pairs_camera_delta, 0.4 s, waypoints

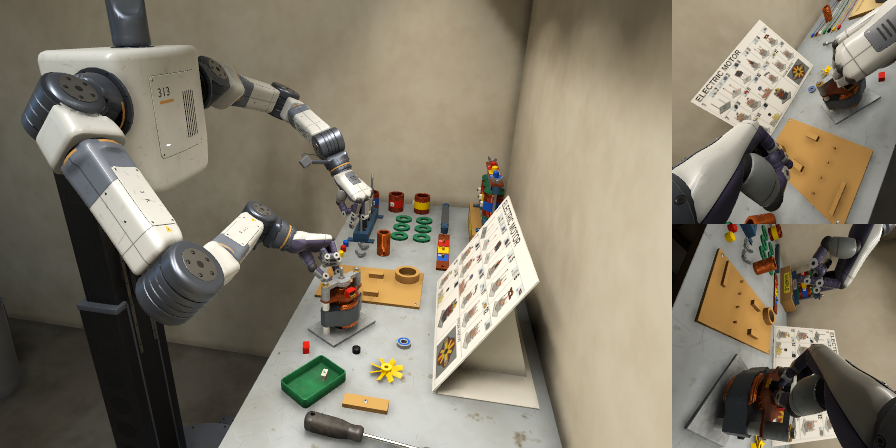R -5 125 1044, 52 85 -3, 71 -41 57, 0, tips 16 38 124, 16 57 125, 6 45 63, -10 43 56, -22 41 51. L 43 -1 1217, -1 92 40, -72 -28 63, 0, tips 21 -44 81, 18 -47 124, 6 -44 75, -10 -40 66, -22 -39 59. Base. Camera 644, -1 -92 -39

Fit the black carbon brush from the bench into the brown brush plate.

R: position x=+3 y=+4 z=+2 rotation rx=-3.1 ry=-0.9 rz=+2.8 thumb thumb_x=+1 thumb_y=+16 thumb_z=-6 index index_x=+3 index_y=-17 index_z=-7 middle middle_x=+0 middle_y=+0 middle_z=+0 ring ring_x=+0 ring_y=+0 ring_z=+0 little little_x=+0 little_y=+0 little_z=+0 | L: position x=+1 y=+0 z=-1 thumb thumb_x=+0 thumb_y=+0 thumb_z=+0 index index_x=+0 index_y=+0 index_z=+0 middle middle_x=+0 middle_y=+0 middle_z=+0 ring ring_x=+0 ring_y=+0 ring_z=+0 little little_x=+0 little_y=+0 little_z=+0 | base forward=+0 left=+0 turn_left=+0.0
